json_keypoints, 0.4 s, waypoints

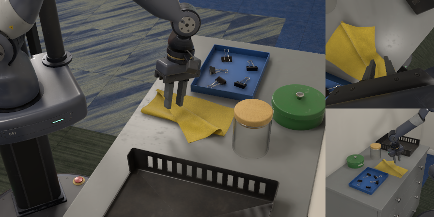R 285 376 62, 9 -21 -97, 17 -96 22, 28. Camera 1245 -46 846, -74 30 -61, 41 91 -4
{"arm": {"points": [273.4, 400.9, 178.5, 280.5, 399.1, 56.4, 288.7, 353.4, 66.9]}}

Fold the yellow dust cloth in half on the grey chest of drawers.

{"arm": {"points": [371.4, 366.8, 156.2, 375.4, 388.6, 35.9, 367.7, 341.6, 36.6]}}
